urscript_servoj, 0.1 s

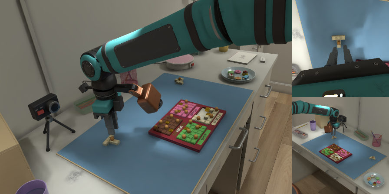R joints -4 13 99 0 68 159, 769 47 64, 0 0 -100, 41 -91 0, 20. Camera 261 430 527, 59 -64 -50, -77 -64 -9
servoj([-0.0676, 0.2349, 1.7247, -0.0038, 1.1826, 2.7832])
rq_move(210)

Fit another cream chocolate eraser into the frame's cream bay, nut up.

servoj([-0.0759, 0.2468, 1.7150, 0.0026, 1.1780, 2.7961])
